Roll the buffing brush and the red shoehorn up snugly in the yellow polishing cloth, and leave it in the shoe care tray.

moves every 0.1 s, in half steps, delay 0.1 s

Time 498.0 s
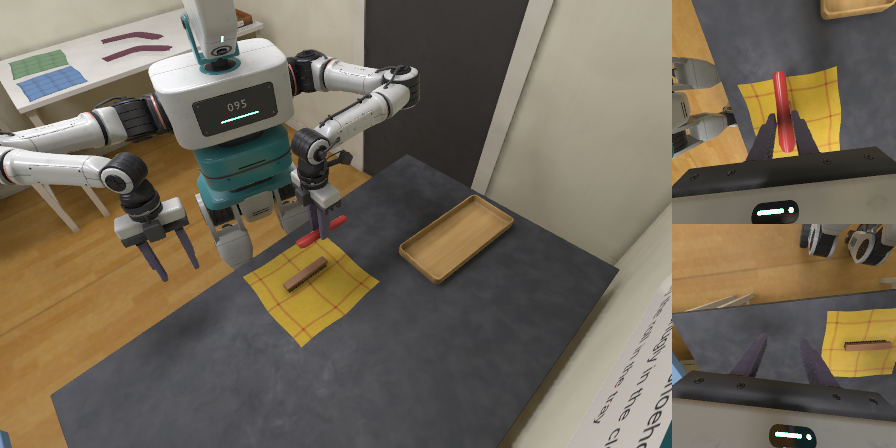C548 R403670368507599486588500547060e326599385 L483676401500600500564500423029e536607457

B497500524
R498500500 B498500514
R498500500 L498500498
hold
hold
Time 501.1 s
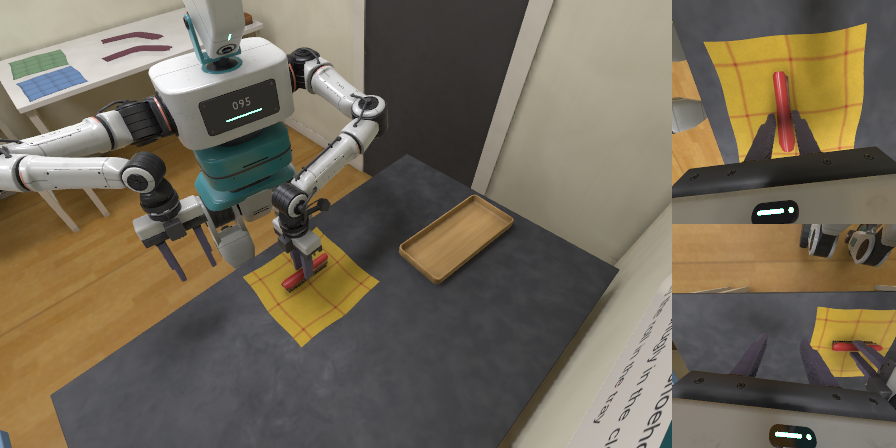C548 R414670369508599487583500555060e333599379 L471702388500600500570500428042e517621446

hold
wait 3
R512512518502498502464 L500474500500498500490
R528524536505494505500 L500448500500492500500
R542534552509492505500 L501440504500472500500
R548540563509490507500e575484469 L503444510500452500500
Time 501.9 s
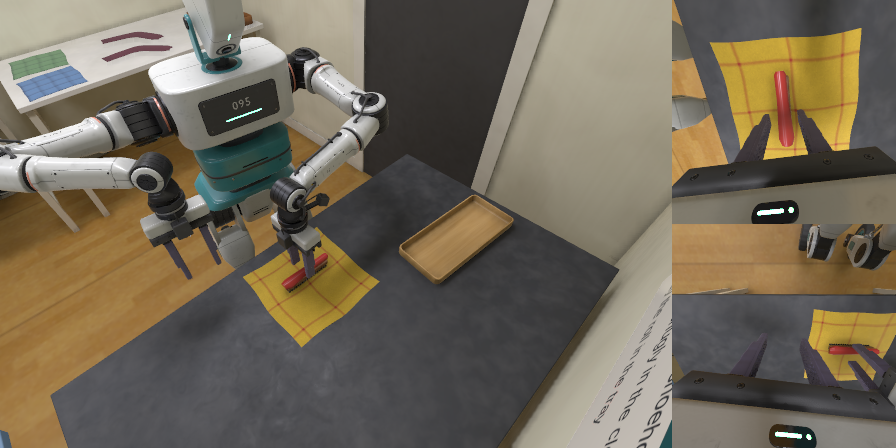C548 R416672372507599489582501557060e337598377 L470696388500600500571500430050e517618446

R552544567511488507500e586484471 L503460527500442500500
R550544567511488506500 L502478547500440500500
R541536556509492505500 L504490559500438500500e535486529
R531526538506494503500 L504494563500438502500e534486531
R518514520504496501500 L504498565502440502500e534488533
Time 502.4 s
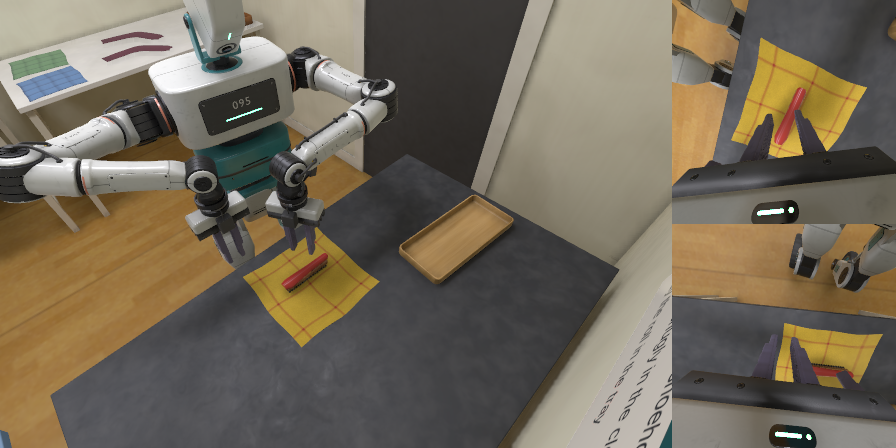C548 R428683388501600498577501564024e360596370 L471687396500600499595499470040e524612451

L504498565502440500500
L504496565502440500500
L504496565502440500500
L504496565502440500500
L504496563502442500500
